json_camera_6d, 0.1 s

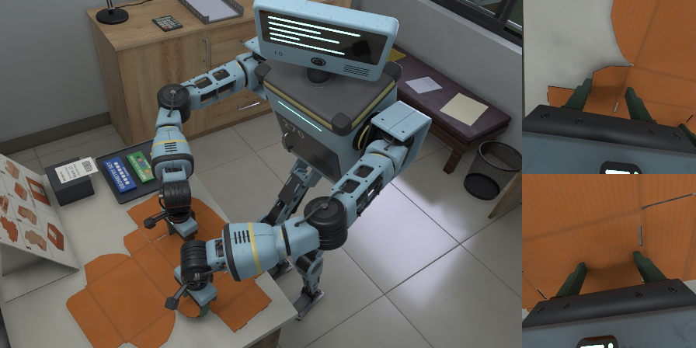R -239 200 1280, -8 70 71, -68 -56 48, 84. L -172 334 1114, -12 67 73, -68 -59 43, 61. Base. Camera 1081, 8 -70 -71
{"right": {"position": [-0.239, 0.200, 1.280], "rotation": [-0.729, 0.447, -0.519, -0.681, -0.557, 0.476], "gripper": 0.084}, "left": {"position": [-0.172, 0.334, 1.114], "rotation": [-0.720, 0.448, -0.530, -0.683, -0.589, 0.431], "gripper": 0.061}, "base": [0.000, 0.000, 0.000]}

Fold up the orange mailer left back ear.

{"right": {"position": [-0.240, 0.211, 1.292], "rotation": [-0.729, 0.451, -0.516, -0.681, -0.557, 0.475], "gripper": 0.084}, "left": {"position": [-0.187, 0.308, 1.110], "rotation": [-0.726, 0.446, -0.523, -0.669, -0.633, 0.390], "gripper": 0.060}, "base": [0.000, 0.000, 0.000]}
